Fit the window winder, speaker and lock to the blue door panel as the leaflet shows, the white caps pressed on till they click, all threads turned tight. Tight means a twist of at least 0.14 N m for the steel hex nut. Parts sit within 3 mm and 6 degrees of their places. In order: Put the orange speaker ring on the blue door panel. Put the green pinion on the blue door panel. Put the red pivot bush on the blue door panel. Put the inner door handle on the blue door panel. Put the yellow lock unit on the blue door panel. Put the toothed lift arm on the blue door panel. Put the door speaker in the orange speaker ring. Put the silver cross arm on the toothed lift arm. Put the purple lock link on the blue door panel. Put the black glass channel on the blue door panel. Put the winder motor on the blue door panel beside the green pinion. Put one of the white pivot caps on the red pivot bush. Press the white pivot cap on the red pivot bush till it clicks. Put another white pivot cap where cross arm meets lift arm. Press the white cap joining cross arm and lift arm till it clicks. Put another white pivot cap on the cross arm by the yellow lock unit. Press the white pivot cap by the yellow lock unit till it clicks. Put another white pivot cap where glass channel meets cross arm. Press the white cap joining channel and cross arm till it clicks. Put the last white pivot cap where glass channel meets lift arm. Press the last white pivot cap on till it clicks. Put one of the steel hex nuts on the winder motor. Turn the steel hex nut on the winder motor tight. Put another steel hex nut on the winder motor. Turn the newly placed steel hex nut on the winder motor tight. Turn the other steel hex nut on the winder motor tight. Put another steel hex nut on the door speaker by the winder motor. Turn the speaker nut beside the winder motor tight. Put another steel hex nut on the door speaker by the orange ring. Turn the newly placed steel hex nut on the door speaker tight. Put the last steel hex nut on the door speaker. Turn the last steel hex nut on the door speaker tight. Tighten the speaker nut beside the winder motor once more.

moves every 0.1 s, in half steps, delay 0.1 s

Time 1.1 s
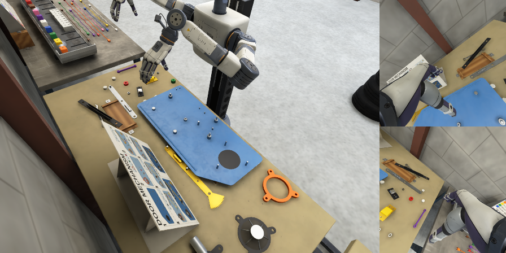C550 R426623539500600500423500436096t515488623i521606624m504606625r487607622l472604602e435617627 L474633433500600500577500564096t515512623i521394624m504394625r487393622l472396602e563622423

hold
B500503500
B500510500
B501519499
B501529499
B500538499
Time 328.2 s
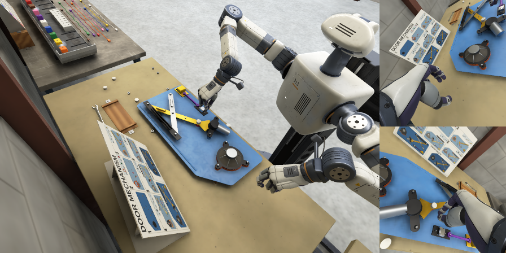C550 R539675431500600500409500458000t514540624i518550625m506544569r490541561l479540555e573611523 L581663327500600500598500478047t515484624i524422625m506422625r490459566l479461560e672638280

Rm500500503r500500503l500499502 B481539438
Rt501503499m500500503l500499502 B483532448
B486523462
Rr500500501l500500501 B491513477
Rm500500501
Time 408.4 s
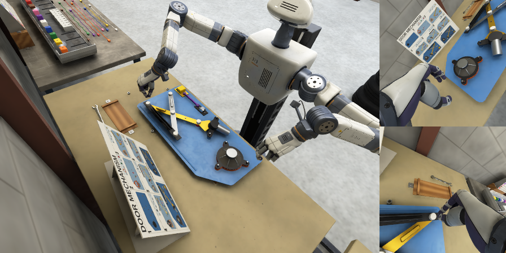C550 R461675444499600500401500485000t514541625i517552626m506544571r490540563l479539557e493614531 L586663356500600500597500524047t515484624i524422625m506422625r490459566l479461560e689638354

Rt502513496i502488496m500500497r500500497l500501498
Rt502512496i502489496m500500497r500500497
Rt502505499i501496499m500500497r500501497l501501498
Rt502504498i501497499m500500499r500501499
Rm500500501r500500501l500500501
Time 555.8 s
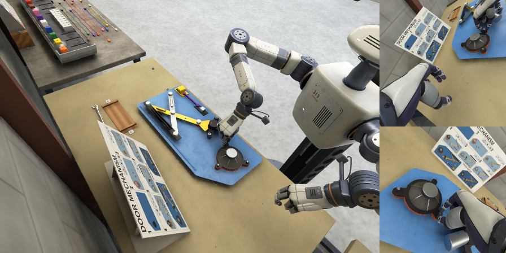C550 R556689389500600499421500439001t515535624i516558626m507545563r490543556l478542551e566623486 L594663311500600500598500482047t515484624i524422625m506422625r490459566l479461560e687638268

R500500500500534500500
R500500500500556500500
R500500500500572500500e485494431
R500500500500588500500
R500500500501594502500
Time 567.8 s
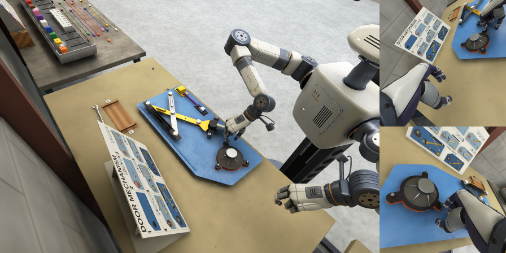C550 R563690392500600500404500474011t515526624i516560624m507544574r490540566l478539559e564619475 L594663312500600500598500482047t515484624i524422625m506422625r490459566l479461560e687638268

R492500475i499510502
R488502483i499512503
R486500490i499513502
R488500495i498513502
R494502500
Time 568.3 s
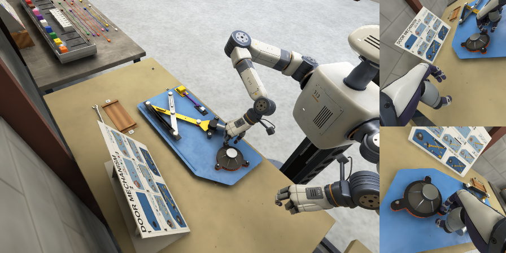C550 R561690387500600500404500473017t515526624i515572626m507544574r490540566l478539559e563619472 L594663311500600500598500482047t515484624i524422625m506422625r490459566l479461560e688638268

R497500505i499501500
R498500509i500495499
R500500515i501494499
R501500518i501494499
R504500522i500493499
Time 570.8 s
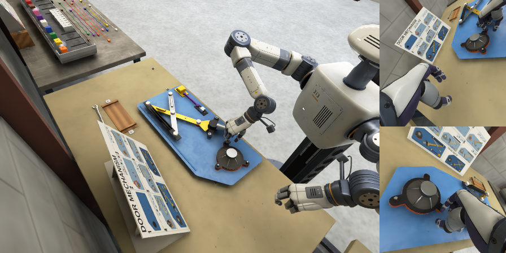C550 R563690388500600500404500473011t515526624i516560624m507544574r490540566l478539559e564618472 L595663311500600500598500482047t515484624i524422625m506422625r490459566l479461560e688638268

R488500493i498514503
R492502500i499509501
R495500504i499505500
R498500507i499502499
R499500511i500498499
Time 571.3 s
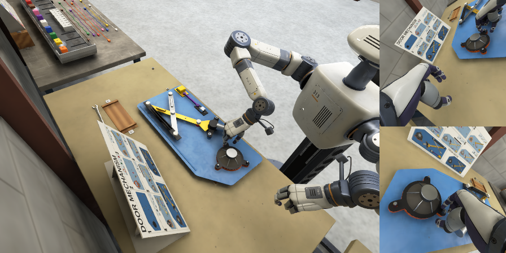C550 R561690388500600500404500473018t515526624i514574626m507544574r490540566l478539559e564619473 L594663311500600500598500482047t515484624i524422625m506422625r490459566l479461560e687638268

R500500515i500494499
R501500518i500493499
R504500522i500492499
R508502525i500490499
R510502526i500487498
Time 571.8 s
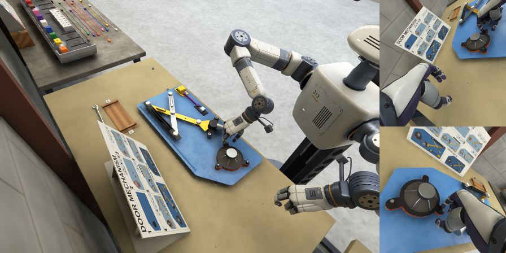C550 R560690392499600500404499473019t515526624i514576626m507544574r490540566l478539559e564619477 L594664311500600501598500482047t515484624i524422625m506422625r490459566l479461560e688638268

R512500517i501485498
R511500507i502486498
R504500501i500497499
R503500497i500504501
R502500493i499506501
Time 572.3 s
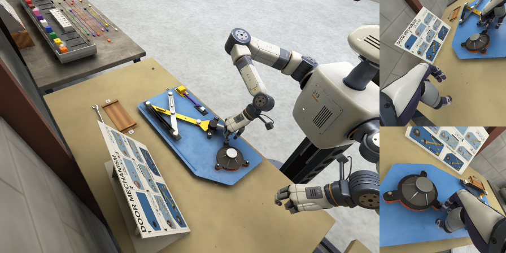C550 R562690394500600500404500473012t515526624i515562624m507544574r490540566l478539559e564619478 L594663311500600501598500482047t515484624i524422625m506422625r490459566l479461560e688638268

R501500489
R499500484
R498500480i500503501
R495500476i499506501
R491500478i499509502
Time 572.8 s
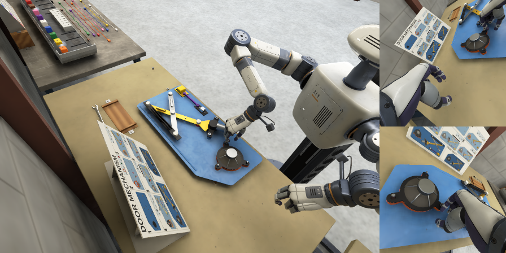C550 R563690391500600500404500473011t515526624i516560624m507544574r490540566l478539559e564619474 L594663311500600500598500482047t515484624i524422625m506422625r490459566l479461560e687638268

R490502480i499511502
R487500485i499513502e498494488
R487500491i498514502
hold
R495502504
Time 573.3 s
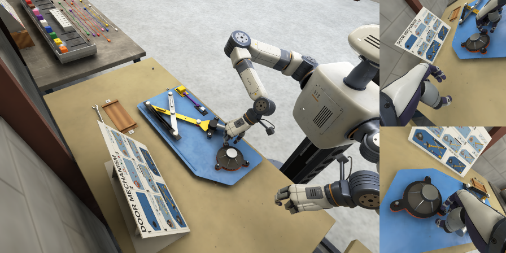C550 R561690387500600500404500473017t515526624i515573626m507544574r490540566l478539559e563619472 L594663311500600500598500482047t515484624i524422625m506422625r490459566l479461560e688638268

R498500509i500497500
R500500513i500495500
R500500515i500494499
R499500517i500493499
R494496516i500492499
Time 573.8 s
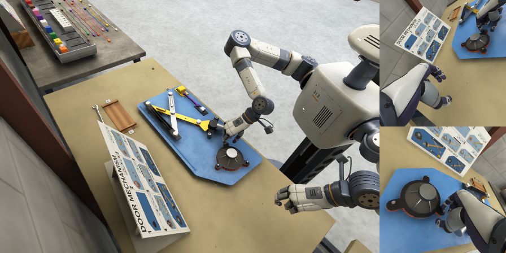C550 R560690389499600500404499473018t515526624i515573626m507544574r490540566l478539559e564619474 L594664311500600501598500482047t515484624i524422625m506422625r490459566l479461560e688638268

R487492512501492502500i500491499
R480486502496468507500i500489498
R481484491493442512500i501491498e515498556
R487486491495422510500i500497499e521498571
R494492495497424505500i500502501e522498566
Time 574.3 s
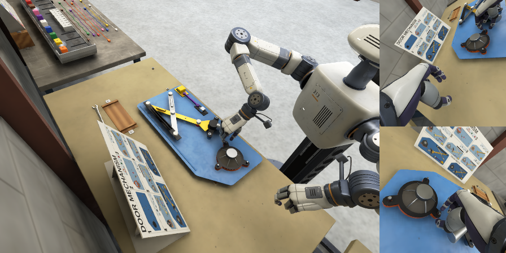C550 R556687389494600496418493443013t515526624i515563624m507544574r490540566l478539559e566618485 L594663311500600500598500482047t515484624i524422625m506422625r490459566l479461560e688638268

R498496501498450501500i500504501
R500498500498480501500
R500498500
hold
hold
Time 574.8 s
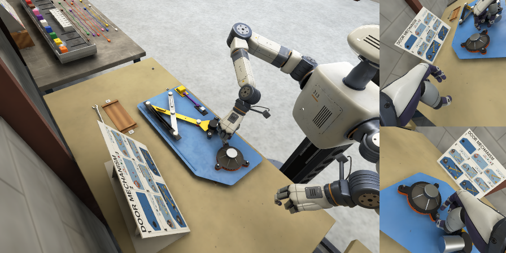C550 R556687389495600494433492426014t515526624i515567625m507544574r490540566l478539559e568618491 L594663311500600500598500482047t515484624i524422625m506422625r490459566l479461560e688638268

R498502501500496500500
R498504501502490499500
R498506501502486499500
R500508500501486498500
R500514500499490498500
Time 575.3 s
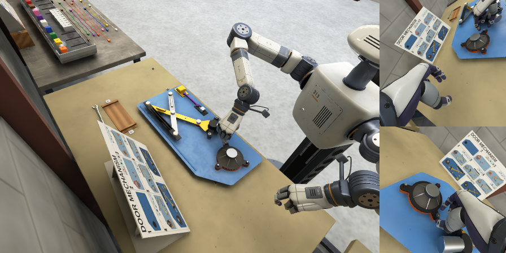C550 R556688389496600495439493421014t515526624i515567625m507544574r490540566l478539559e569619492 L594663311500600500598500482047t515484624i524422625m506422625r490459566l479461560e688638268

R500518500
R500516500500498500500
hold
hold
hold
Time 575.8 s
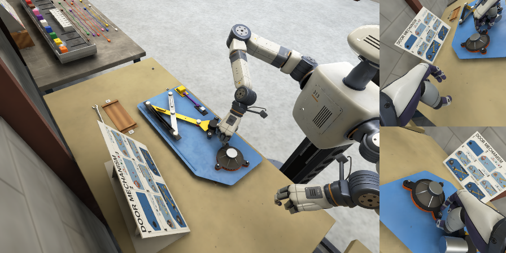C550 R556690389496600495441494420014t515526624i515567625m507544574r490540566l478539559e568620492 L594663311500600500598500482047t515484624i524422625m506422625r490459566l479461560e688638268

Rt500506500i500495500
hold
Ri500495500
Rt500505500i500495500
Rt500505500i500499500
hold
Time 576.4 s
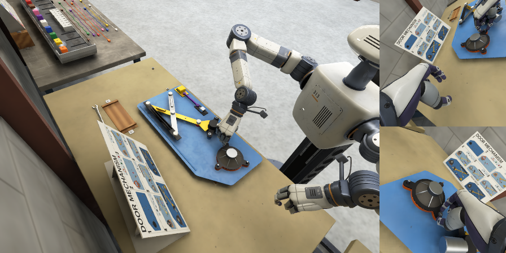C550 R556690389496600495441494420004t515533625i515561626m507544574r490540566l478539559e568620492 L594663311500600500598500482047t515484624i524422625m506422625r490459566l479461560e688638268

Rt501507498i501492498
Rt501508497i501490497m500500498r500500498l501500499
Rt501510497i502489497m500500497r500500497l501500498
Rt501511497i502489497m500500497l501500497
Rt501512496i502489496m500500497r500500497
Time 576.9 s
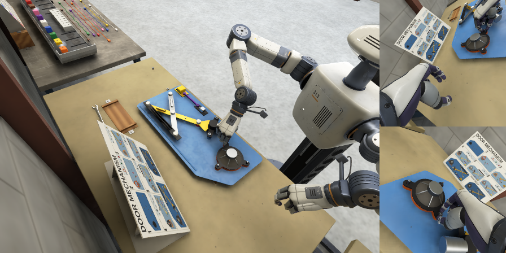C550 R556690389496600495441494420001t515535624i516558625m507544571r490540563l479539557e568620492 L594663311500600500598500482047t515484624i524422625m506422625r490459566l479461560e688638268

Rt501514496i502488496m500500497r500500497l500500498
Rt501515495i502486495m500500497l500500498
Rm500500497r500500497l501501498
hold
Rt502515495m500500497r500501497l500501498
R500500500500510500500
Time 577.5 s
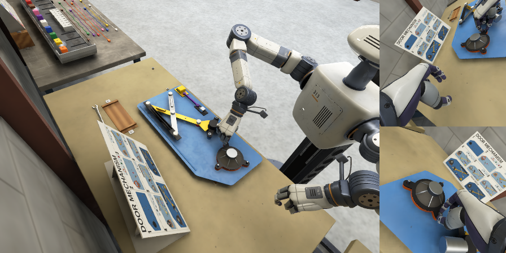C550 R556690389496600495441494420001t515535624i516558625m507544566r490540559l479540554e568620492 L594663311500600500598500482047t515484624i524422625m506422625r490459566l479461560e688638268

R500498500501522502500
R500498500501532502500m500501498r500501499l500501498
R500498500500534500500
R500500500500536500500e490498474
R500500500500536500500m500500499r499501499
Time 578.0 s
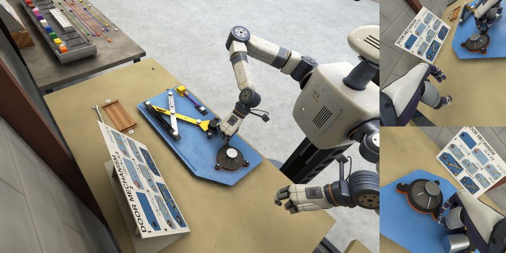C550 R556690389495600496425493434001t514535624i516558625m507545564r490541557l478541551e566621487 L594663311500600500598500482047t515484624i524422625m506422625r490459566l479461560e688638268

R500500500501526502500
hold
hold
R498498501500500500500
hold
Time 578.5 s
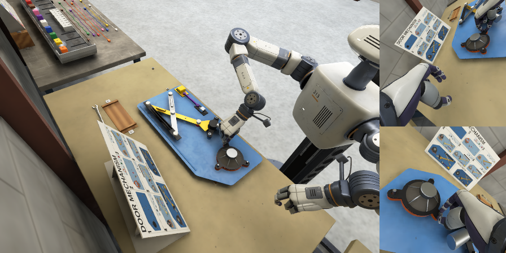C550 R556690389494600497416493446001t514535624i516557625m507545563r490542556l478542551e565621484 L594663311500600500598500482047t515484624i524422625m506422625r490459566l479461560e688638268

R500498500500504500500
R500500500500518500500
R500500500500532500500
R500500500500540500500e491494457
R500498500500538500500
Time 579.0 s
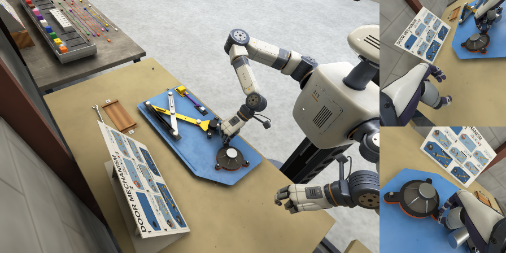C550 R556690389494600497408493462001t514535624i516557625m507545563r490542556l478542551e564621479 L594663311500600500598500482047t515484624i524422625m506422625r490459566l479461560e688638268

Rt504515495r500501499
R500500500500508500500
hold
hold
R500500500500516500500
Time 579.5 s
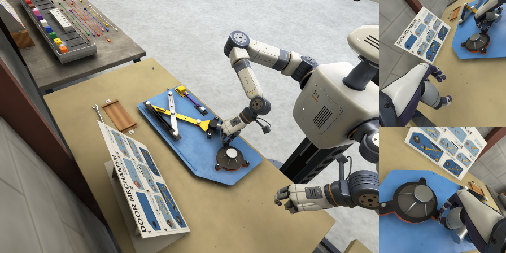C550 R556690389493600498405493471001t514535624i516557625m507545563r490543556l478542551e564621476 L594663311500600500598500482047t515484624i524422625m506422625r490459566l479461560e687638268

R500500500500532500500
R500500500500540500500
R500498500502538499500
R500498500500526500500
Rt505515495
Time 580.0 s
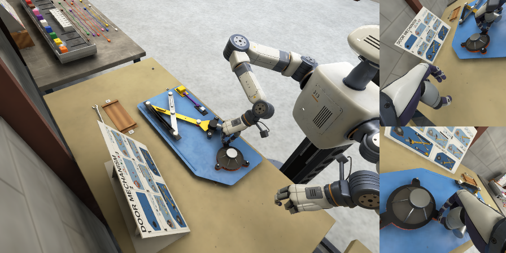C550 R556690389493600500400493497001t514535624i516557625m507545563r490543556l478542551e562622467 L594663311500600500598500482047t515484624i524422625m506422625r490459566l479461560e687638268

hold
hold
hold
R500500500502514499500
R500500500502528499500e498498467
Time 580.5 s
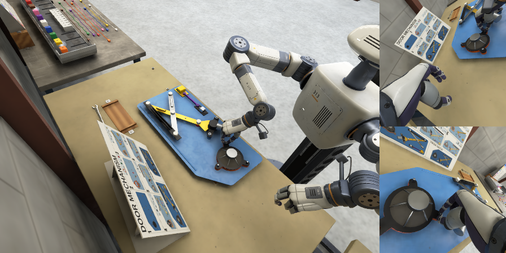C550 R556690389493600500400493501001t515535624i516557625m507545563r490543556l478542551e562622467 L594663311500600500598500482047t515484624i524422625m506422625r490459566l479461560e687638268

R500500500500536500500t505517494i503486494
R500498500501534502500t505515495i502487495
R500498500500522500500
Rt506518494i502484494
R500500500500502500500t507522492i503482493
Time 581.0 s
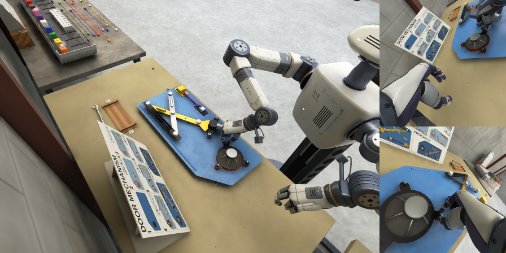C550 R556690389494600502403493522002t514534624i516557625m507545563r490543556l478542551e562623460 L594663311500600500598500482047t515484624i524422625m506422625r490459566l479461560e688638268

Rt507525490i504479491
Rt508528488i504476489
R500500500500506500500t508531485i506472486
R501500502500516500500e502492485
R500498500500526500500e505480469
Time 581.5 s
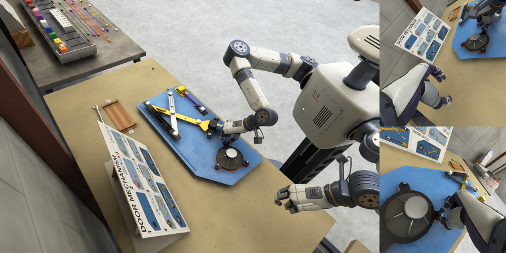C550 R556690389493600502403493525001t513535624i516557625m507545563r490543556l478542551e562623459 L594663311500600500598500482047t515484624i524422625m506422625r490459566l479461560e688638268

R500498500500530500500t509530486e508468464
R500498500500524500500e508472470
hold
hold
hold
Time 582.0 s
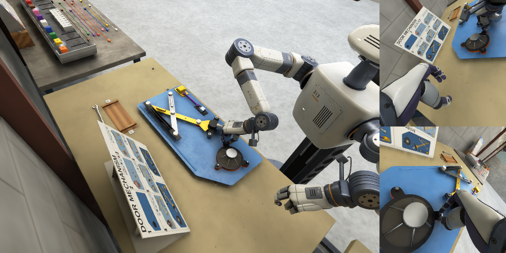C550 R556690389494600503409493541000t512535624i516556625m507545563r490543556l478542551e563618454 L594663311500600500598500482047t515484624i524422625m506422625r490459566l479461560e688638268

R502498501501510502500
R502498501501518502500t512530486i506473486
R500498500500524500500
R501498502500524500500
hold
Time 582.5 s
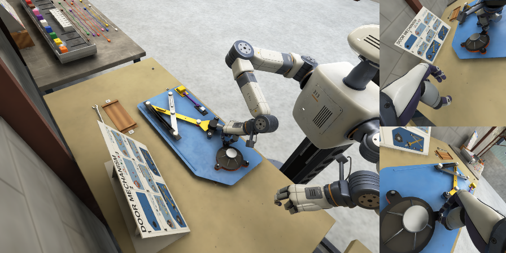C550 R556690389494600504416493554000t511535624i516556625m507545563r490543556l478542551e563619451 L594663311500600500598500482047t515484624i524422625m506422625r490459566l479461560e688638268

Rt514531486
R502498499500502500500
hold
hold
Rt508516495i503486495
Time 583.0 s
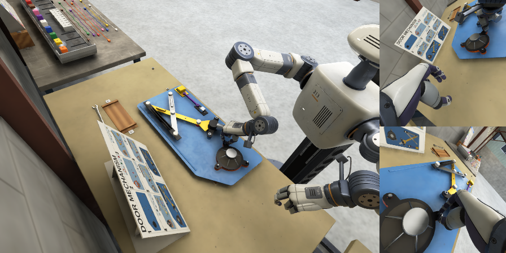C550 R556690389494600504417493555001t512535624i516557625m507545563r490543556l478542551e563620450 L594663311500600500598500482047t515484624i524422625m506422625r490459566l479461560e688638268

Rt499500500i500499500
Rt500498500i500502500
Rt499496500i499504500
R501500502t501491499i499509499m500500502r500499502l500499501
Rt502492500i498510500m500500504r500497503l501497503
Rt503495500i499506500m500499504r500498506l501498505
